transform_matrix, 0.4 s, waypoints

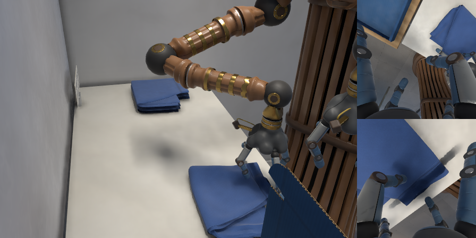R 397 -1 49, 4 -2 -100, -86 51 -5, 76, tips 0 -48 179, 144 0 159, 0 48 179, -144 0 160. L 459 240 258, 0 0 -100, 73 -69 0, 76, tips 0 47 178, 146 0 158, 0 -48 178, -146 0 158. Base. Camera 1194 454 740, -60 -64 -49, -73 68 1
right matrix: -0.510 -0.859 0.045 0.397 -0.860 0.509 -0.021 -0.001 -0.005 -0.049 -0.999 0.049; gripper: 0.076; thumb: 0.000 -0.048 0.179; index: 0.144 0.000 0.159; middle: 0.000 0.048 0.179; ring: -0.144 0.000 0.160
left matrix: 0.687 0.727 -0.002 0.459 0.727 -0.687 -0.003 0.240 -0.004 0.000 -1.000 0.258; gripper: 0.076; thumb: 0.000 0.047 0.178; index: 0.146 0.000 0.158; middle: 0.000 -0.048 0.178; ring: -0.146 0.000 0.158
base: 0.000 0.000 0.000

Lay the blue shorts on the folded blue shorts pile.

right matrix: -0.532 -0.846 0.035 0.385 -0.847 0.532 -0.016 -0.002 -0.005 -0.038 -0.999 0.068; index: 0.147 0.000 0.157; middle: 0.000 0.049 0.179; ring: -0.146 0.000 0.158
left matrix: 0.686 0.727 -0.002 0.466 0.727 -0.686 -0.001 0.228 -0.002 0.000 -1.000 0.251; gripper: 0.074; thumb: 0.000 0.048 0.179; middle: 0.000 -0.047 0.179; ring: -0.146 0.000 0.157
